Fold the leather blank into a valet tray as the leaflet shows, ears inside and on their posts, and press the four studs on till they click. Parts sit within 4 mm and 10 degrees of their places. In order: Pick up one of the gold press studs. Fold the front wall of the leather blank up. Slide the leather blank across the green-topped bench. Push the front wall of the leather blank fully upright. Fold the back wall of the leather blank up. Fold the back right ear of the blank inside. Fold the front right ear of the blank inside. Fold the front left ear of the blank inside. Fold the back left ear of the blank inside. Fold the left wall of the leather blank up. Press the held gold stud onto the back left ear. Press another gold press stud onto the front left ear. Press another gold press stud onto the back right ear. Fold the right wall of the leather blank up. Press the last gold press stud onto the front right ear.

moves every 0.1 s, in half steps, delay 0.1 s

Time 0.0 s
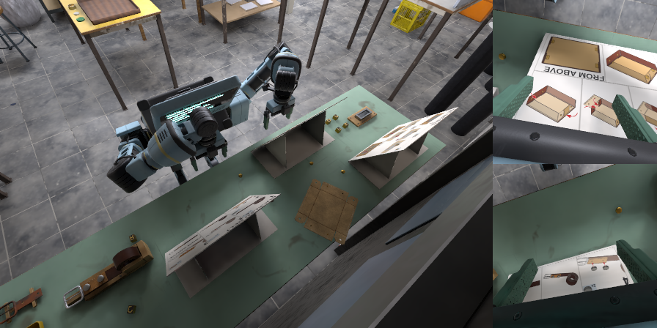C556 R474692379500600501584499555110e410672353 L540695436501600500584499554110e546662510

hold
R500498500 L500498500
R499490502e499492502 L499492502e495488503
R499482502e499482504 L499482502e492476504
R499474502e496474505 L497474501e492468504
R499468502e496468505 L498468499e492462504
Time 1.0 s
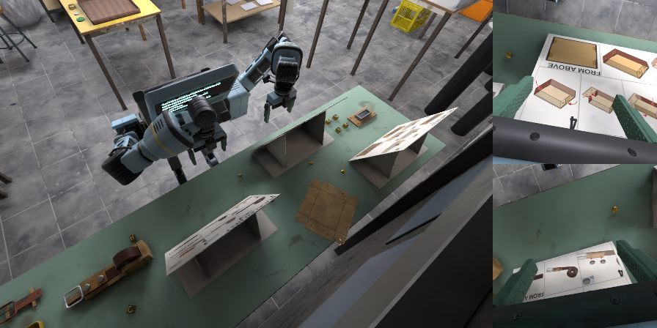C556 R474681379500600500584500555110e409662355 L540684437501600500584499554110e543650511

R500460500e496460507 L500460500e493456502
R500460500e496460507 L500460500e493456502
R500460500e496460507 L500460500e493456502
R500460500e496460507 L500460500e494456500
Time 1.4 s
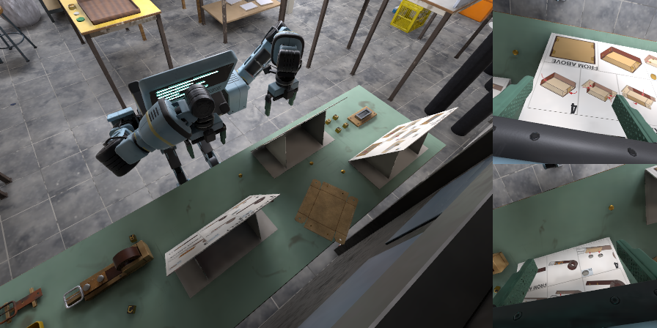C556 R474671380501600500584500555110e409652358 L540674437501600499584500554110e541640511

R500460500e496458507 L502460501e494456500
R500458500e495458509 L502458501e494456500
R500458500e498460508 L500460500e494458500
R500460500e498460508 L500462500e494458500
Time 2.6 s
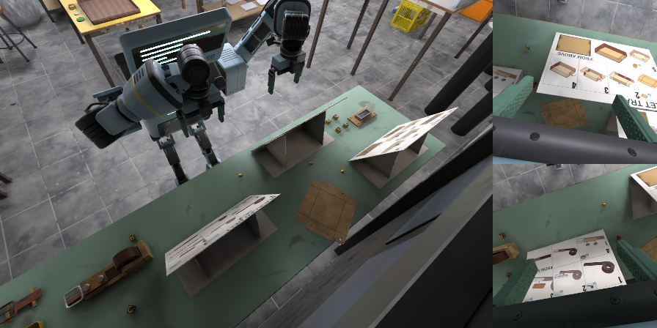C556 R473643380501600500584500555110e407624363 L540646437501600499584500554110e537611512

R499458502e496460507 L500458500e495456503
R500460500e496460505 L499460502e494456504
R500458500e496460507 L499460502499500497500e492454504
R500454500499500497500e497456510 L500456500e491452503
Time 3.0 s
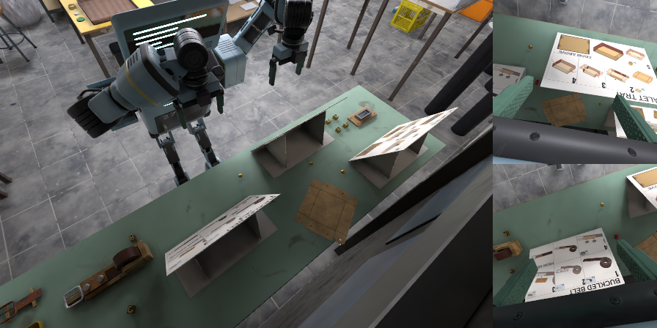C556 R473634380501600500584500555110e406615365 L540637437501600499584500554110e536601512

R499456502e497458510 L499456502e491452501
R499458502e496458511 L499458502e493452502
R500462500e498460512 L500462500e493452502
R500462500e498460514 L500462500e491450501
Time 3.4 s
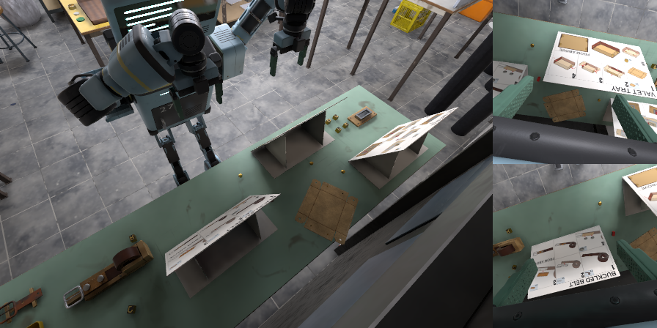C556 R473624380502600499584499555110e406606367 L540627437502600499584499554110e534591513

R500462500e497460516 L500462500e491450503
R500462500e496458518 L500462500e489450501
R501468498e496462520 L501468498e490452499
R501478496502500501500e494468517 L501478496502500501500e490458497
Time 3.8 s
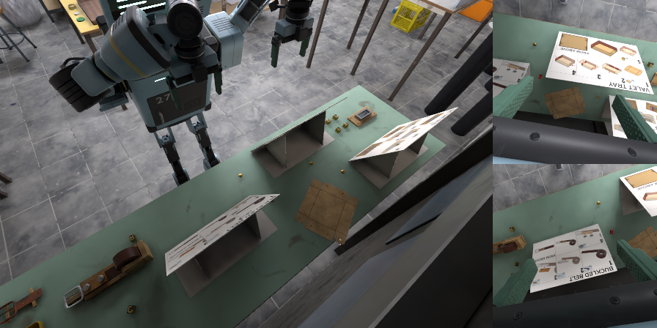C556 R473615380502600499583499555110e405597370 L540619437502600499584499554110e531580513

R502488494e498480514 L503488497e495472496
R502498494501500503500e502494507 L503498497501500503500
R503504497 L503502497
hold
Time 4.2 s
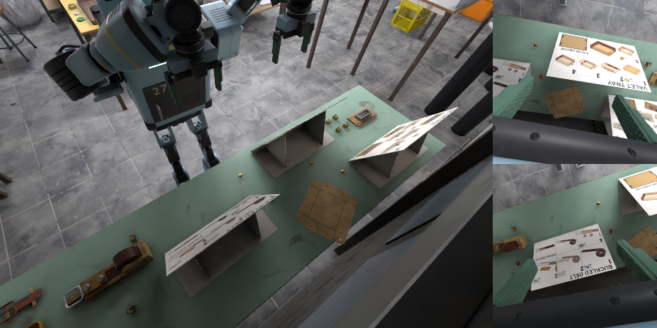C556 R473613379500600501583499555110e404592373 L540616436501600500584499554110e531574512

hold
hold
hold
hold
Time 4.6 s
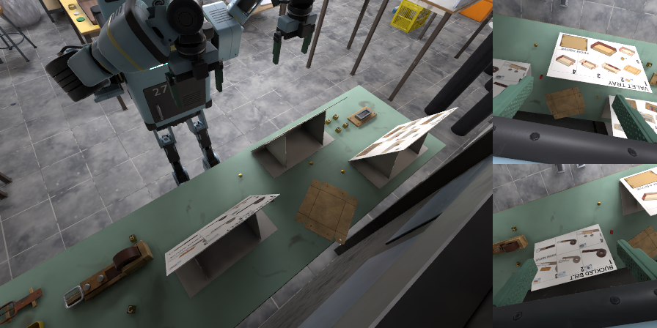C556 R474613379500600500583500555110e405593373 L540616436500600500584500554110e531574512

L503498503
L506498508500498500500
L512498516498496499500
L518498523496494499500e499502523
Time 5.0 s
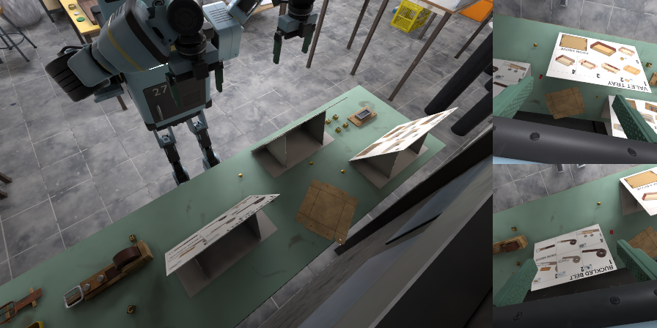C556 R474613379500600501583500555110e405593373 L541616437500600500584500554110e531574512

L522498528496492499500e497502528
L525498533496490499500e500506534
L529502541496490499500e504512539
L533506547496490501500e504516546
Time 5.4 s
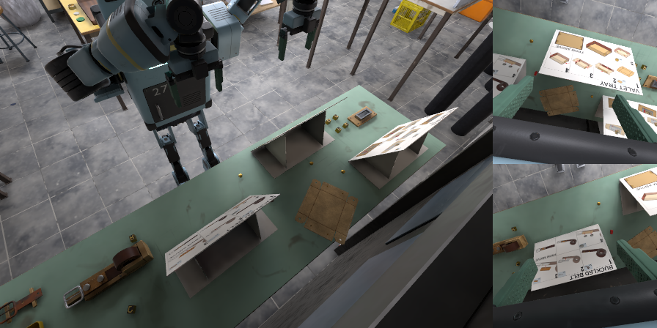C556 R474613379500600500583500555110e405593373 L546616443501600497580501559110e531576519

L536508552495488503500e503520549
L535512555495488503500e504524552
L532518557495488503500e506530554
L532524557494488504500e505534556
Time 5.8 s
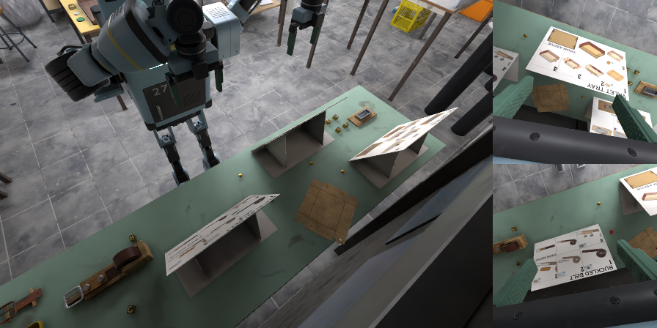C556 R474613379500600501584500555110e405593373 L553618454500600494575504566110e532580529

L530532558494490506500e507542555
L526538555494492506500e507548555
L520546549493492508500e511552550
L516550543493494508500e512558546
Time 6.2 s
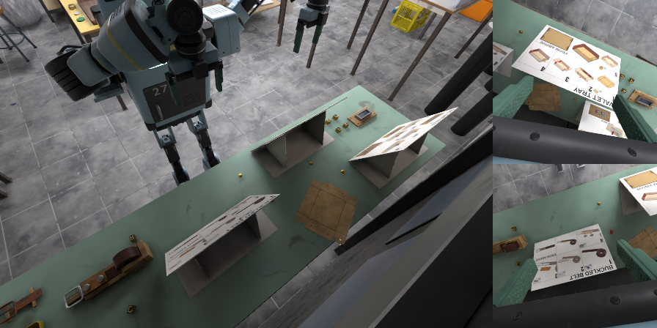C556 R474613379500600500583500555110e405593373 L560625466496599488569511571110e534589542

L510554535492498510500e514562540
L505562525494500513500e517568531
L498564514494504511500e519570525
L490564505494506511500e522572518
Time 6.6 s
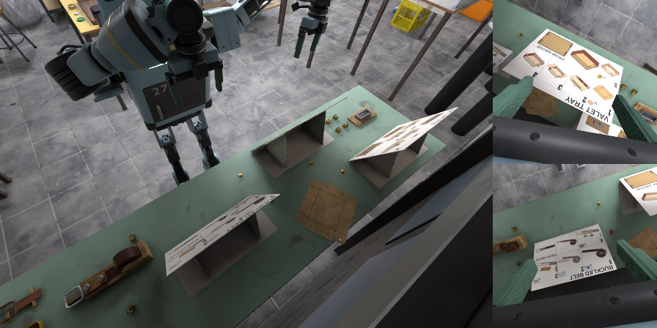C556 R474613379500600500583500555110e405592373 L562637474489598482566521572110e537603551

L485560495494510511500e522570509
L480560485494514511500e527570496
L475556473494516511500e527568488
L469550465495518509500e528562480
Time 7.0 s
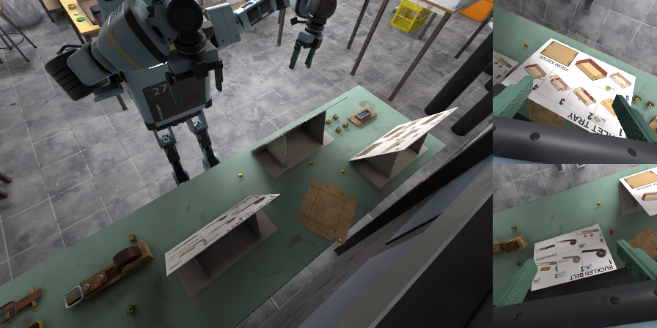C556 R474613379500600500584500555110e405593373 L559651473479595479569530566110e542619553

L463548459496522507500e531562468
L458538453497524503500e531554462
L455534450497526501500
L453530451498526499500e531536451
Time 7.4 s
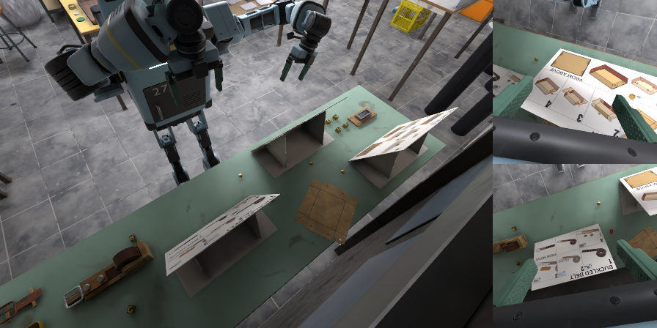C556 R474613379500600500583500555110e405592373 L552661464471594480577535553110e549632547

L453520451497528495500e526526445
L455516452498528493500e525516443
L453516455500528494500e523510442
L455510458501528490500e521502442
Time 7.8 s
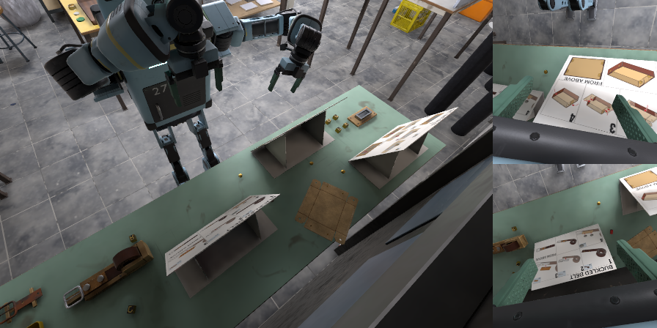C556 R474613379500600500583500555110e405592374 L542667453470594485587534535110e555638535

L457504463500526487500e517494442
L460504468500524487500e513490445
L463502471502524486500e513486447
L468502475502524486500e510480451
